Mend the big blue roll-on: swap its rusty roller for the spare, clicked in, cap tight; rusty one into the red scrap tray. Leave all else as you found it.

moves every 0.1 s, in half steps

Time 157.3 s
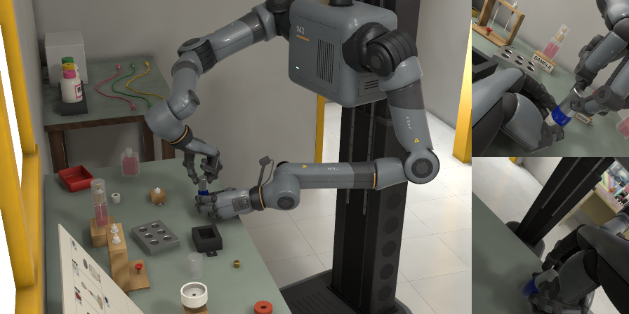C525 R470697636500600500589500546017t516529623i525560624m506563625r486543556e463637707 L471713634433534566570501571019t517474623i525438625m506439624r486457556e608687634

Rt501500500i500501500m500501500r500499501
R500500500500502500500t501499500i500501500
R500500500500508500500t501499500i500502500m500502500
R500502500500522500500t500499500i500503500m500502500
R502502499500542500500t500495499i501506500m500507499r500500501e486502533
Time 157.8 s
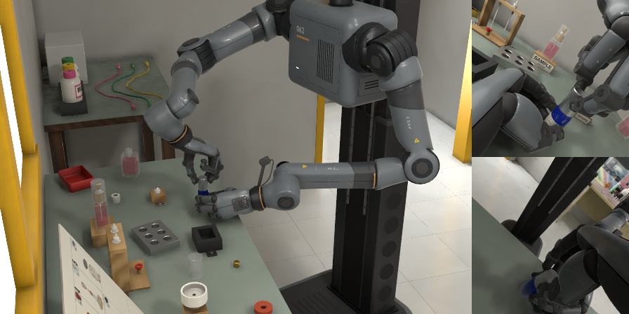C525 R470697636500600499591500541021t517527624i525562624m506565625r487542557e463638709 L471713634433534566570501571019t517474623i525438625m506439624r486457556e608687634

R503502501501570502500t500494500i501507501r500499505
R503502501501592502500i501506501r500498506
R501502502498604501500t500499500r500499506
R501502502498606501500i500502500r500500505e484510604
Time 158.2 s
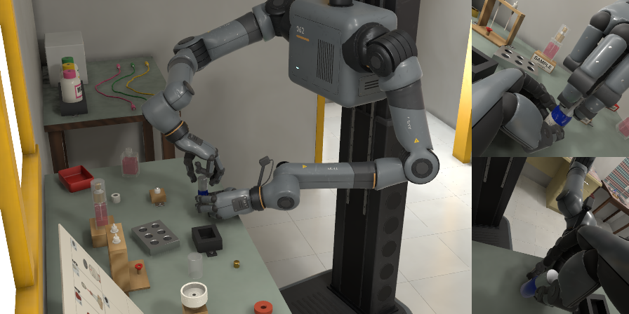C525 R470697636500600500597500476033t517521623i526570625m506571624r487540563e458641725 L471713634433534566570501571019t517474623i525438625m506439624r486457556e608687634

R502500499498606501500r500500503
R503502496499606503500i500501500r500500502
R503502496499604503500e509518575
R503500496498602501500e522542561
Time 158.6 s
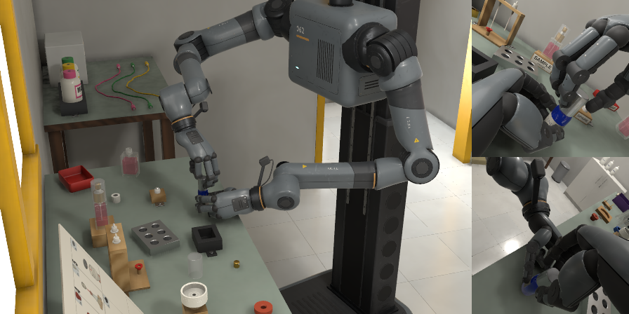C525 R471697636500600501551501414033t517522623i526571624m506572624r487540566e458642744 L471713634433534566570501571019t517474623i525438625m506439624r486457556e608687634

R500498496496600502500
R498498496497602504500
R500500496497602504500
R499500494497606504500
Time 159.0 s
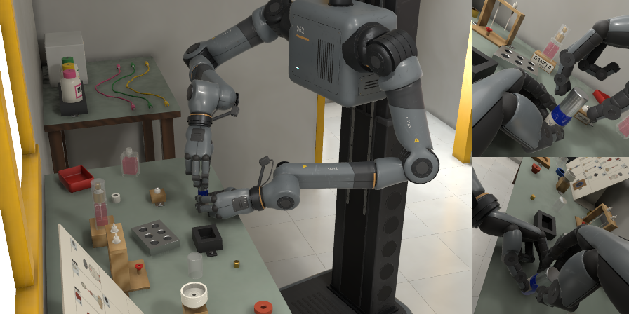C525 R471697635501600500478501402033t517522623i526571625m506572624r487540567e464654749 L471713634433534566570501571019t517474623i525438625m506439624r486457556e608687634

R497498495499608503500
R496498497499608503500
R496498500500606504500e537542421
R496498502500604504500
